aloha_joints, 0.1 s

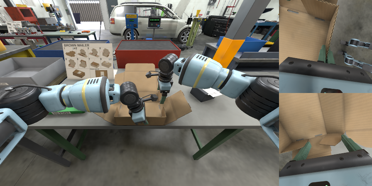R joints 121 21 -90 71 86 -87 -40, 633 -129 86, 9 0 -100, 100 0 9, 102. L joints 117 20 -95 99 90 -64 -11, 479 -32 38, 0 -35 -94, -100 -1 0, 3. Torso joints 358. Base. Head 0 41. Camera 214 0 467, 75 0 -66, 0 -100 0
[2.037, 0.340, -1.657, 1.721, 1.566, -1.123, -0.198, 0.02, 2.106, 0.374, -1.565, 1.246, 1.503, -1.514, -0.700, 0.92, 0.358, 0.000, 0.000, 0.000, -0.001, 0.721]

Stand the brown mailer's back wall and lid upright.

[2.032, 0.334, -1.666, 1.710, 1.552, -1.119, -0.180, 0.00, 2.105, 0.402, -1.555, 1.318, 1.531, -1.552, -0.656, 0.91, 0.358, 0.000, 0.000, 0.000, -0.001, 0.720]
